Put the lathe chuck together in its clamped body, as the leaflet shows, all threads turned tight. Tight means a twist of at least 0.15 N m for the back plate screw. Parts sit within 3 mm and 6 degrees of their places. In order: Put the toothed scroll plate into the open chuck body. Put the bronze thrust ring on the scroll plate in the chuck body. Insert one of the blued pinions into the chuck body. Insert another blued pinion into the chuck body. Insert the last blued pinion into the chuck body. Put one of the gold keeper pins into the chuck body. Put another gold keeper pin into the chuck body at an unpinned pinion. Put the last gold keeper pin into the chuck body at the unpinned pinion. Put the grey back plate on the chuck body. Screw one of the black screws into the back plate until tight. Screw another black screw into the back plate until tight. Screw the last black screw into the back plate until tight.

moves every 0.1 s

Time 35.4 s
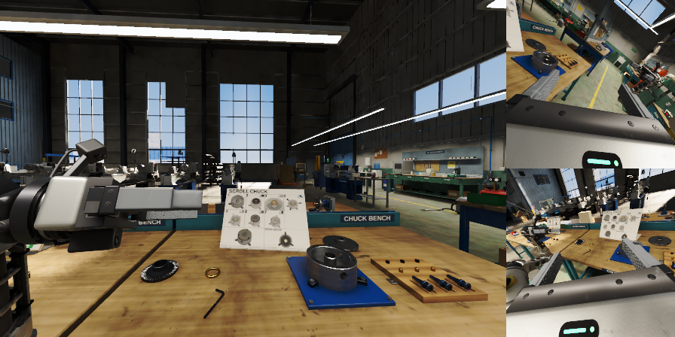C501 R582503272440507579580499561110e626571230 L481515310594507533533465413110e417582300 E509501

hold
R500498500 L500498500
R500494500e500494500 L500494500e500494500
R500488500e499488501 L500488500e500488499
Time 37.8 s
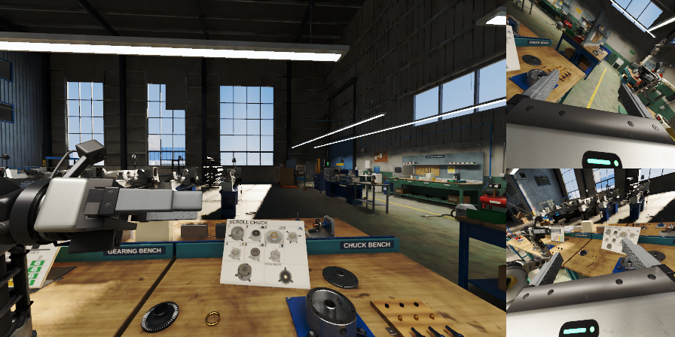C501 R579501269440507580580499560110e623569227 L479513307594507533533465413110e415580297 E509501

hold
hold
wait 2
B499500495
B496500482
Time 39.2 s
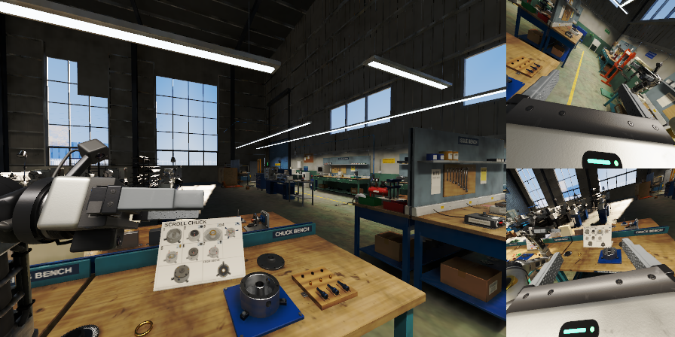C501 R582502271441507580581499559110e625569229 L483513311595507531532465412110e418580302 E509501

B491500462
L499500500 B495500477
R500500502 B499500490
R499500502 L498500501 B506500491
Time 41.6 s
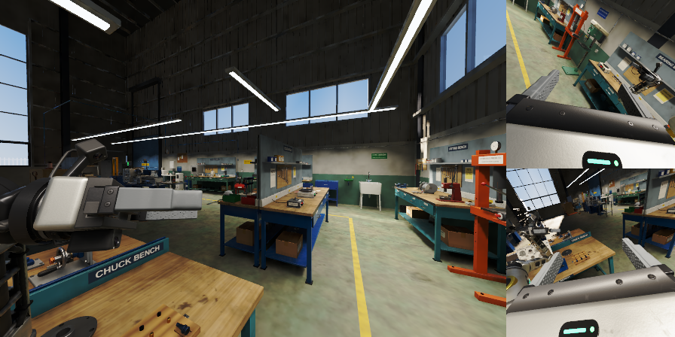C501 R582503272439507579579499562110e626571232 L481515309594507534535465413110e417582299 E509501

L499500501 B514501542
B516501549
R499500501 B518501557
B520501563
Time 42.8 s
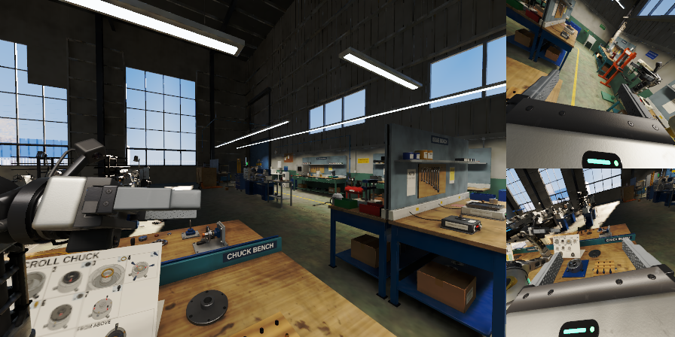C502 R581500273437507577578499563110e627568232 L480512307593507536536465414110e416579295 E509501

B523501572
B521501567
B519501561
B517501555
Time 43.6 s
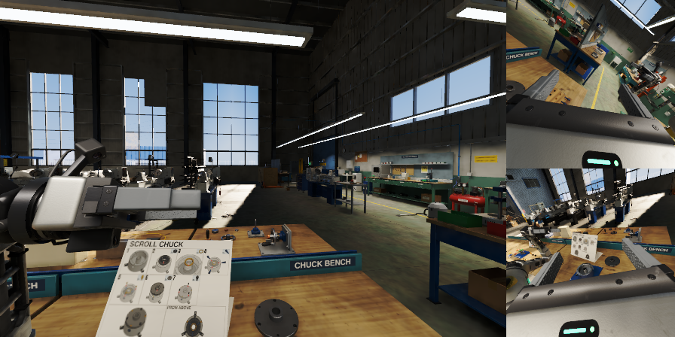C501 R581503272439507579579499562110e626571230 L480515309594507534534464413110e417582298 E509501

B504500512
R500500498 L501500500
hold
hold
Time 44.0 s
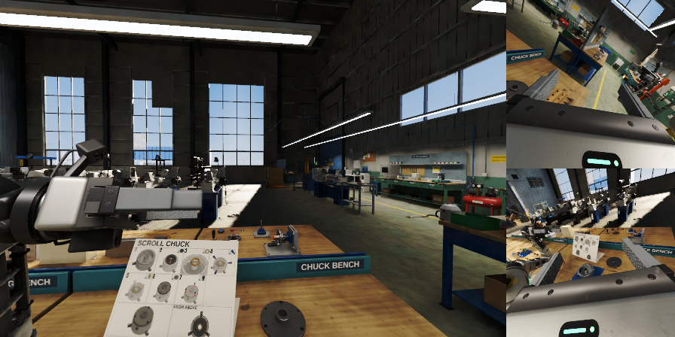C501 R581504271440507580580499560110e625571229 L481516309594507533533465412110e417582300 E509501

hold
R500500501 L500500500
hold
hold
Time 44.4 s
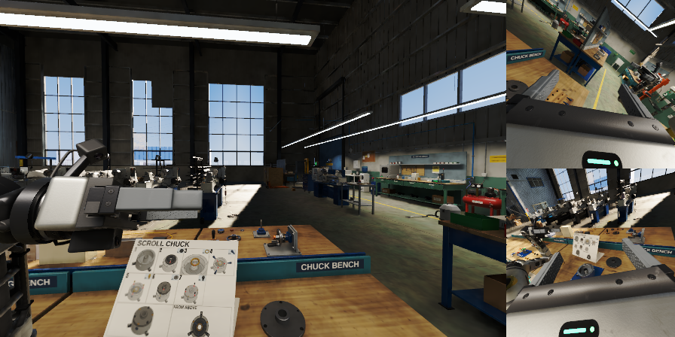C501 R581504271440507580580499560110e625571229 L481516309594507533533464413110e417582300 E509501

hold
E503513
E508540
E515574
E521604
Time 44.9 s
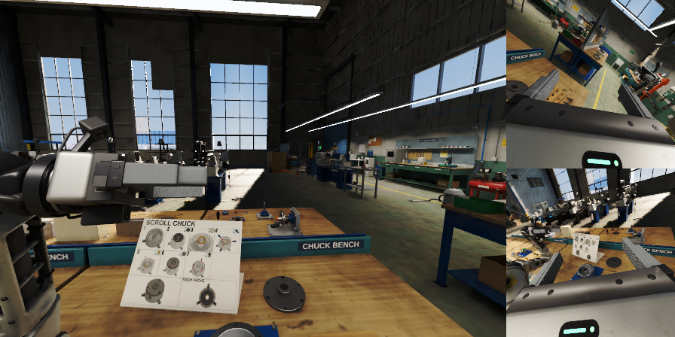C506 R582500270441507580580499560110e625567228 L482512310595507532532465412110e417578300 E511509

E525621
E525622
E522606
E515576
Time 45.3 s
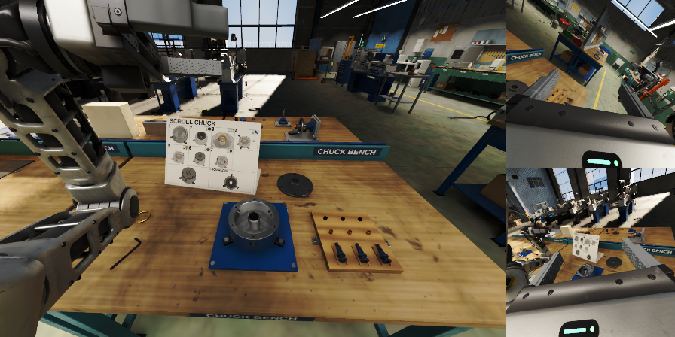C536 R588489266450507586586499550110e626557219 L493501316597507521523465409110e428568314 E517539

hold
hold
hold
hold
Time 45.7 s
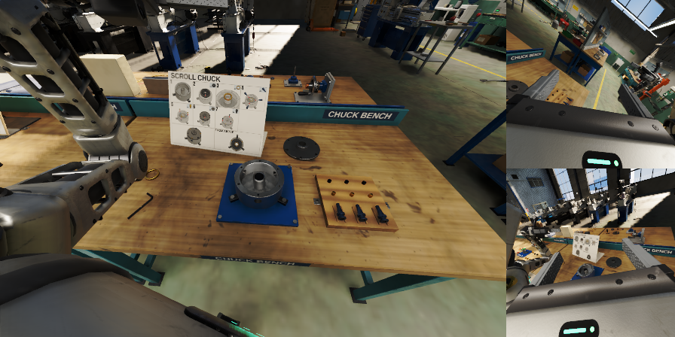C547 R589486261454507588589499547110e625554212 L496498315598507517518465408110e431565316 E519547

hold
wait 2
L491505503500498501500
L481510507501495503500
L471515511501491504500
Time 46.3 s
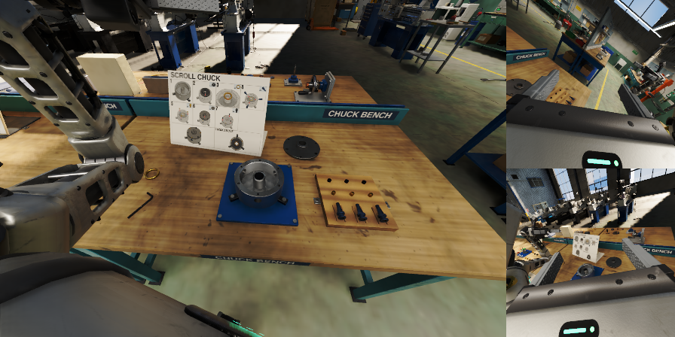C547 R588486261453507588588499547110e624554213 L491500316597509521523465409110e427566313 E519547

L463519514501489505462
L458522516501488506500e480515481
L455524517501487507500e481515479
L455525517501487507500e473514472
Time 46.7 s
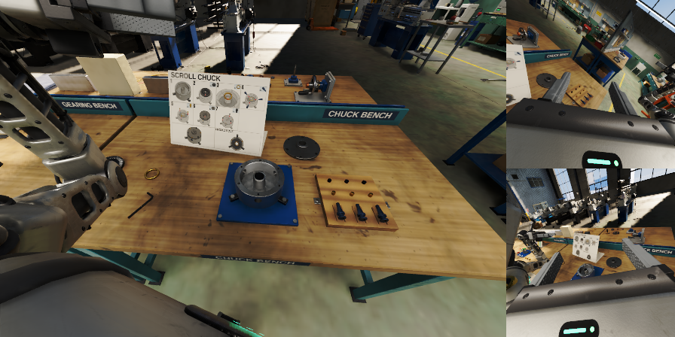C547 R589486261454507588588499547110e625554213 L474509323591516538541470414072e418572306 E519547

L454525517500487507500e468513466
L453524517499486507500e471511466
L454524517499486507500e475509466
L454524517499487507500e482509469
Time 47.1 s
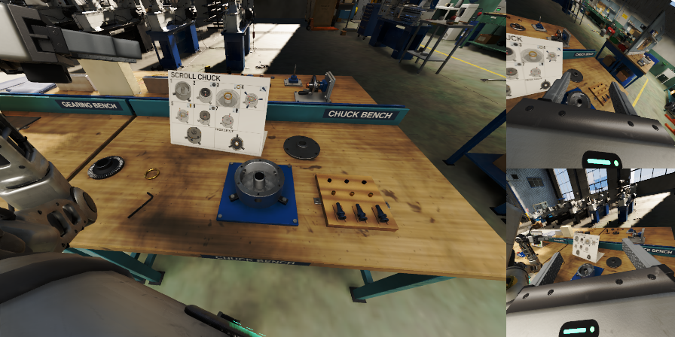C547 R589486261454507588588499547110e625554212 L453520331579525555561475425072e406578291 E519547

L453524516499487507500e485507470
L453524516498486507500e488506472
L454524516497485507500e487504471
L453524516497486506500e491504475
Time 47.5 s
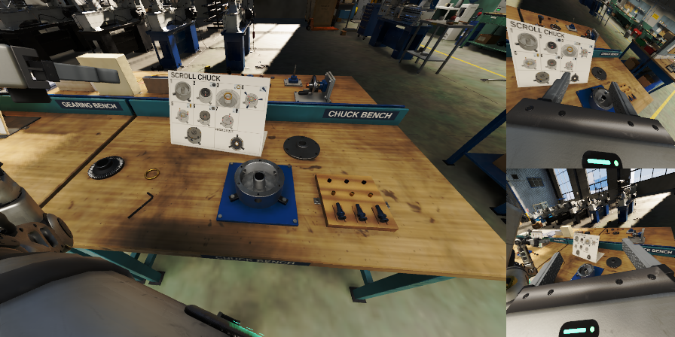C547 R589486261454507588589499547110e625554213 L433531338563535570577480440072e400581278 E519547

L453524516497486506500
L453525515497486506500
L453525515497486506500
L454526515496486506500
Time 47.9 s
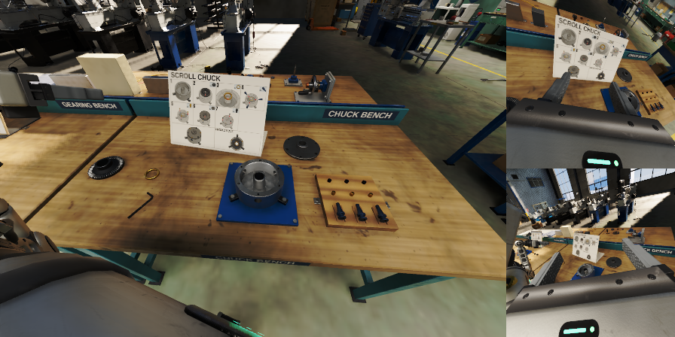C547 R589486261454507588589499547110e625554213 L412542345544543579590485458072e399583271 E519547

L454527514495486505500
L455528513495486505500
L456529513496486505500
L457531513496486504500
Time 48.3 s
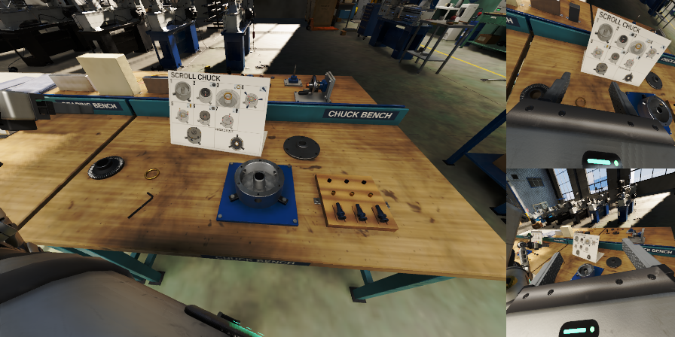C547 R589486261454507588589499547110e625554213 L392554351523551583597490478072e399584267 E519547

L458532512495487504500
L459533512495487504500
L460535511496487503500e503503499
L463537510496488503500e504504500
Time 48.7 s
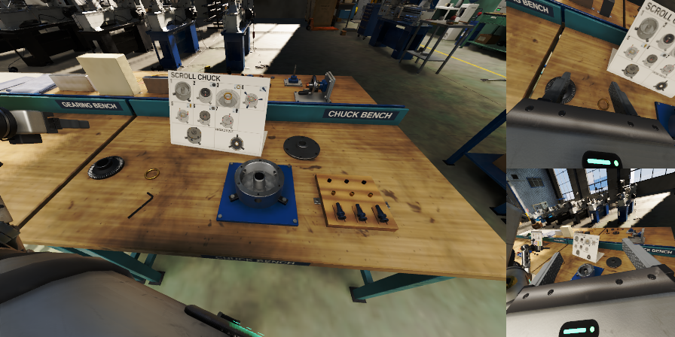C547 R589486261454507588589499547110e625554213 L373569356504558582600495498072e399585264 E519547

L466539510495489503500e503503500
L469542509496490502500e504504500
L473543508497491501500e506505501
L479544506497493501500e507506501
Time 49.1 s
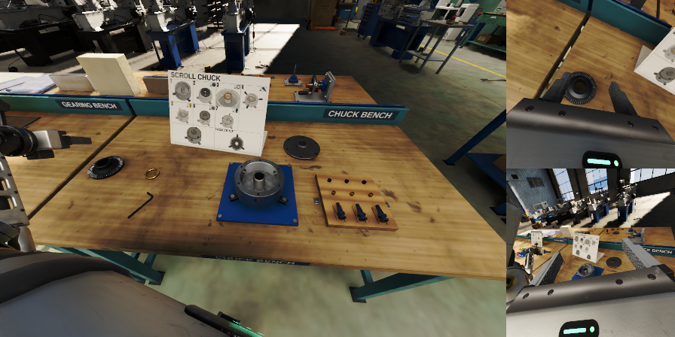C547 R589486261454507588589499547110e625554212 L359587360491563577599498513072e401586265 E519547

L484543505498494501500e508507501
L490538503499496501500e508507500
L495530502e507506499
L499522501500499500500e506504499
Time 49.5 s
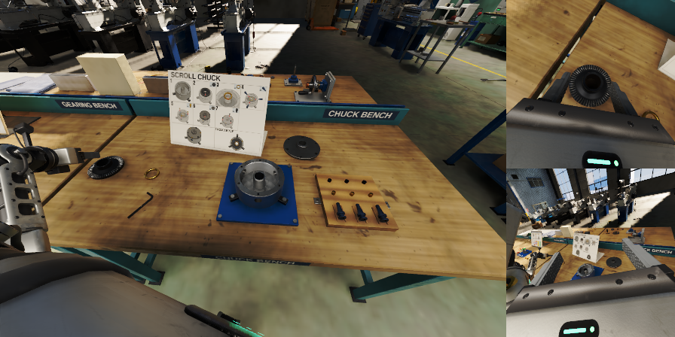C547 R589486261454507588589499547110e625554212 L354604361485564575598500519072e404589265 E519547

L500515500e505503499
L500507500
hold
hold
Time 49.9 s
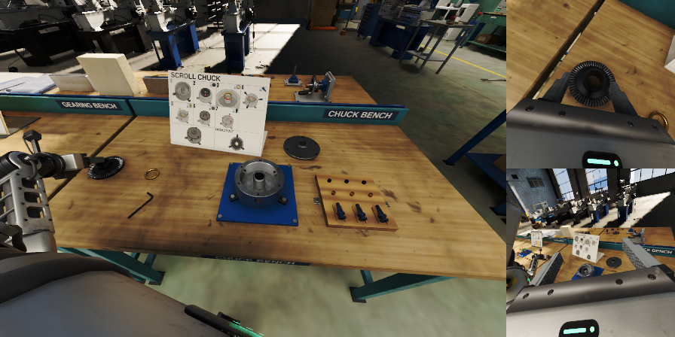C547 R589486261454507588589499546110e625554213 L354608361485564575598500520072e405590264 E519547

L501494505500501500500
L502488511500502500500
L503486514500502500500
L504488515500502500500
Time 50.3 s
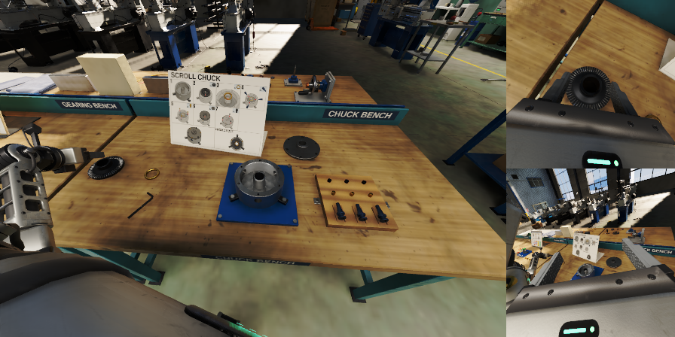C547 R589486261454507588589499547110e625554213 L355604365487564575598500518072e403588268 E519547

L503498512500502500500
L502508508
L501511504
L500510501
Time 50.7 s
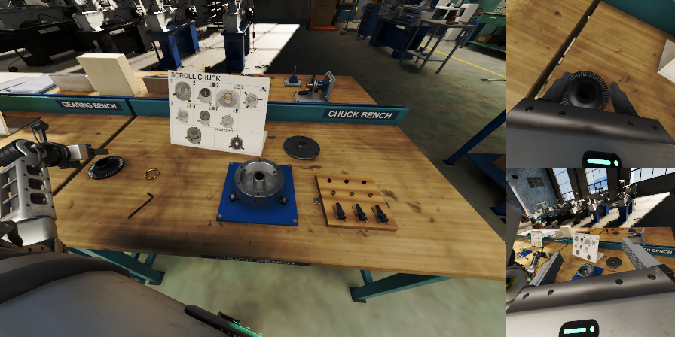C547 R589486261454507588589499547110e625554213 L355606369488564576599500516072e403586270 E519547

L500506500
hold
hold
hold
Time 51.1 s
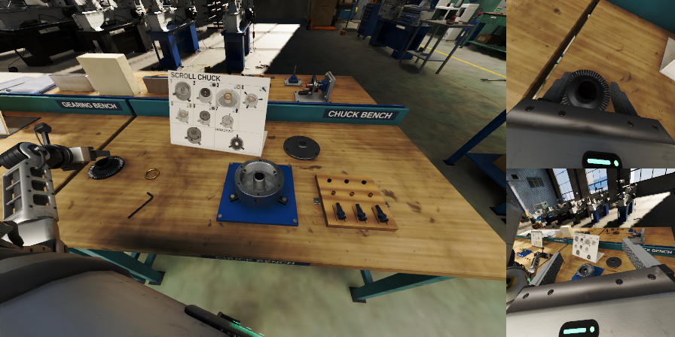C547 R589486261454507588589499546110e625554213 L355607369488564576599500516072e403587270 E519547

L500507500
L500515500
L500519500
L500518500
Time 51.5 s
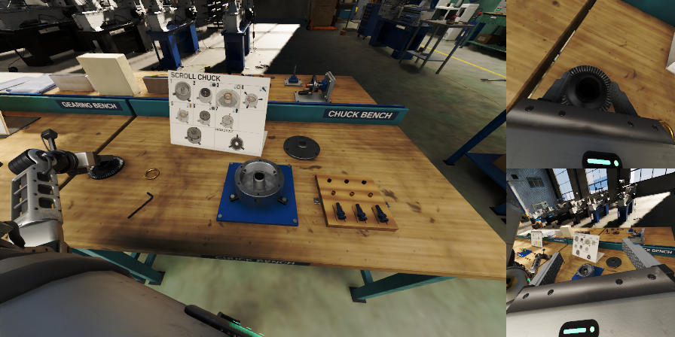C547 R589486261454507588589499547110e625554213 L355614369488564576599500516072e404588270 E519547

L500514500e505503503
L500510500e504503503
L500505500
hold
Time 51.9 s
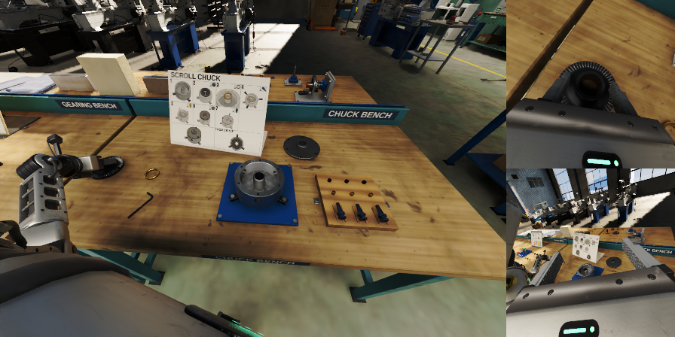C547 R589486261454507588589499547110e625554212 L355617369488564576599500516072e406589270 E519547

L500500500
L500501500499500500460
L500501500500500500460
L500499500500500500460
L500499500500500500490
L500499500500500500490
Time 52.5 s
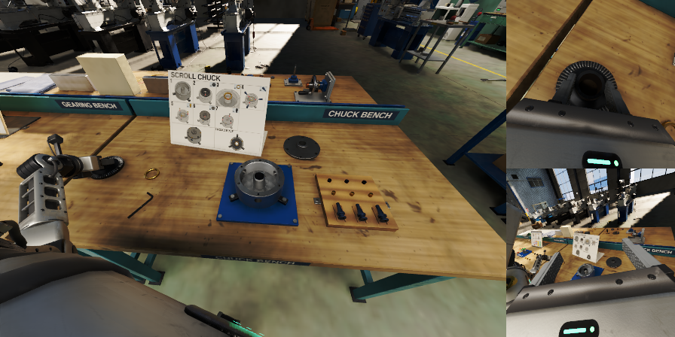C547 R589486261454507588589499547110e625554212 L356617369488565575599500516053e406588270 E519547

L500499500500500500490
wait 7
L500498500
hold
hold
L500490500
L503481500501501500500
L513473499502503501500
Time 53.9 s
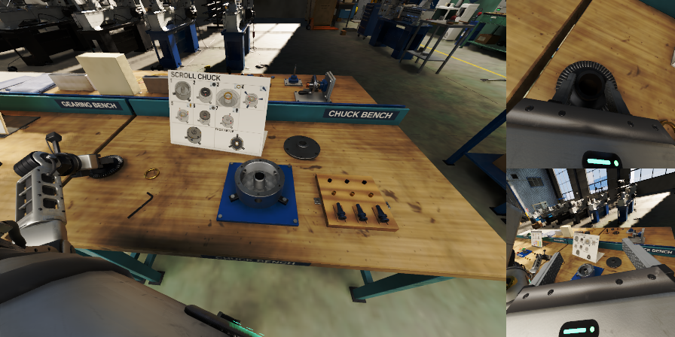C547 R589486261454507588589499547110e625554212 L356615369489565575599500515053e405588270 E519547

L525471495501506501500
L538475492501509500500e506508488
L547478492501511500500
L552482492501512500500
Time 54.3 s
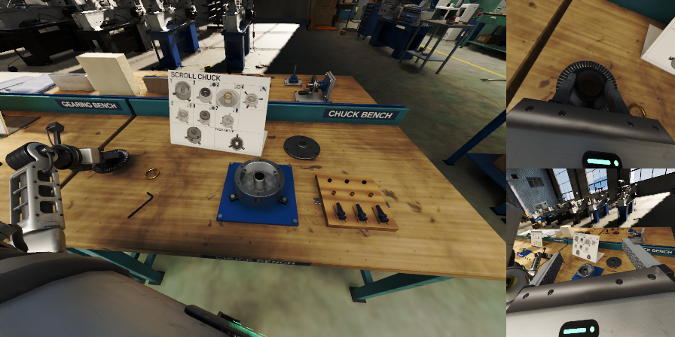C547 R589486261454507588589499546110e625554212 L371605366498565576600500503053e407591265 E519547

L554483491501513500500
L555486490501513500500e510508488
L555487491501513500500e511508490
L556488491501514499500e510507491
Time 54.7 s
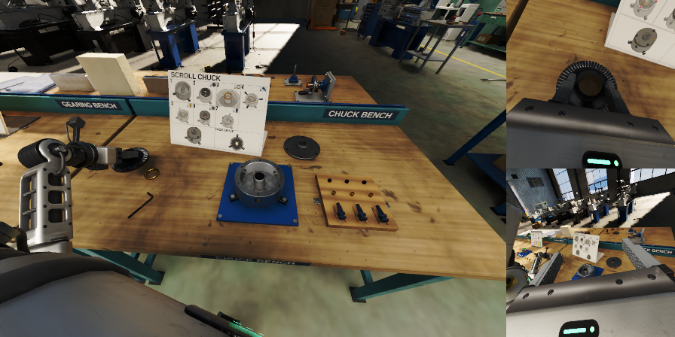C547 R589486261454507588589499546110e625554212 L395600362512566574599500484053e411594259 E519547

L556488490501514499500
L556489490501513500500
L556490490501513500500
L555490490501513499500
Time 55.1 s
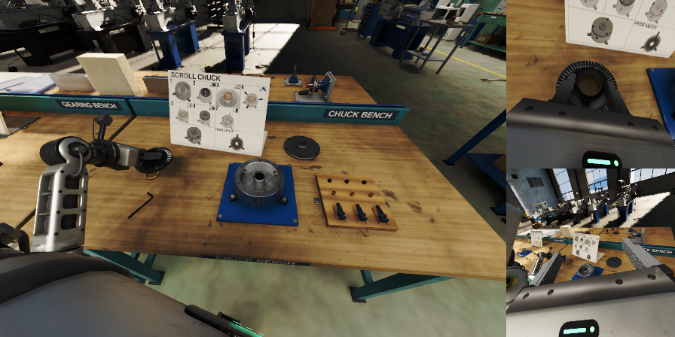C547 R589486261454507588589499546110e625554212 L419597358527566571593500464053e413596257 E519547

L555490489501513499500e509505501
L555490489501513499500e510505503
L555491490501513500500e508504505
L555491490501513500500e507503508
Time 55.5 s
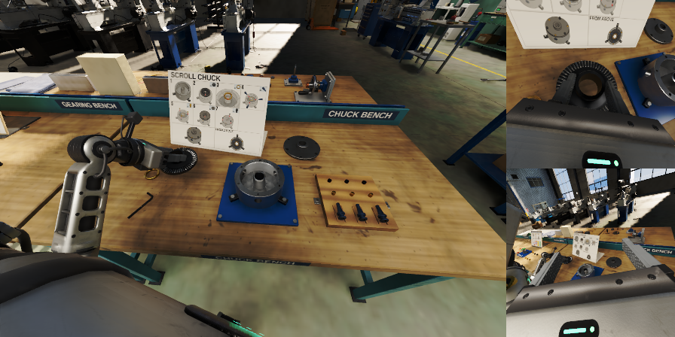C547 R589486261454507588589499546110e625554212 L443594353540565564585500447053e417598258 E519547

L555491489501513499500e508503510
L554491488501513499500e510503512
L554492488500513499500e511503515
L554492489500513500500e513503518
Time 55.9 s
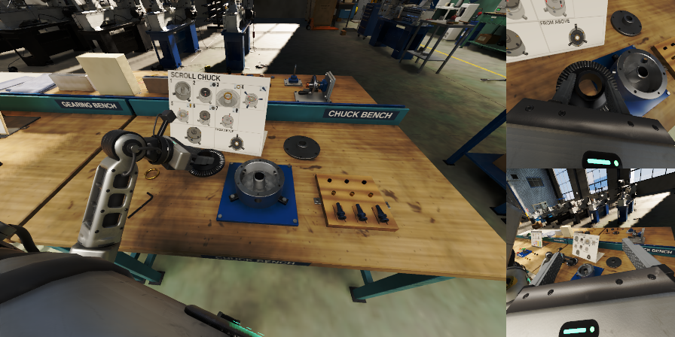C547 R589486261454507588589499546110e625554212 L467591348552565555573500431053e421599264 E519547

L553493489501513500500e515502518
L553493488501513499500e517502517
L552494488500513499500e519502518
L547495490500512499500e520501517
